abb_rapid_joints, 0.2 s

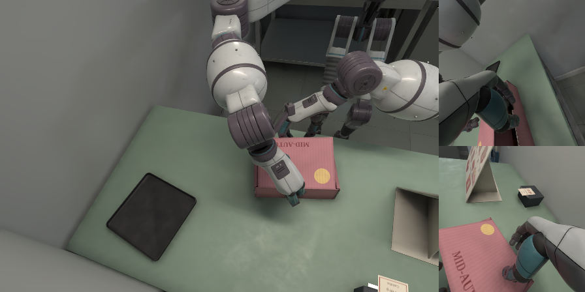R joints 120 35 -91 64 108 -74 -15, 873 -192 984, -35 -6 -94, 64 71 -29, 56, tips 21 20 153, 30 96 154, 6 96 155. L joints 92 14 -58 100 56 -79 -2, 714 -180 977, 17 5 -98, -35 94 -1, 30, tips 21 -33 153, 29 -83 154, 5 -84 154. Torso joints 411. Base. Camera 1214 -168 1654, -49 -30 -82, -34 93 -14
T_ROB_R: MoveAbsJ [120.2,35.3,-90.7,64.4,107.7,-73.9,-15.3], vmax, fine, tool0;
T_ROB_R: g_MoveTo 55.7;
T_ROB_R: Set_thumb [21.2,19.7,153.3];
T_ROB_R: Set_index [30.3,95.9,154.3];
T_ROB_R: Set_middle [5.7,95.6,154.9];
T_ROB_L: MoveAbsJ [92.2,13.9,-58.1,99.7,55.6,-79.1,-1.9], vmax, fine, tool0;
T_ROB_L: g_MoveTo 29.9;
T_ROB_L: Set_thumb [21.3,-32.9,153.0];
T_ROB_L: Set_index [29.4,-82.8,154.5];
T_ROB_L: Set_middle [5.5,-83.6,154.5];
Set_torso [410.9];
Set_base [0.0,0.0,0.0];

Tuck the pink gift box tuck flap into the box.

T_ROB_R: MoveAbsJ [119.3,36.2,-90.5,65.5,107.5,-72.1,-15.4], vmax, fine, tool0;
T_ROB_R: g_MoveTo 53.5;
T_ROB_R: Set_thumb [19.2,21.1,152.8];
T_ROB_R: Set_index [30.2,96.3,154.2];
T_ROB_L: MoveAbsJ [92.0,14.0,-57.9,100.2,55.1,-79.2,-0.8], vmax, fine, tool0;
T_ROB_L: g_MoveTo 30.3;
T_ROB_L: Set_thumb [21.4,-32.7,153.0];
T_ROB_L: Set_index [29.4,-82.7,154.5];
T_ROB_L: Set_middle [4.6,-84.1,154.7];
Set_base [0.2,0.0,0.0];
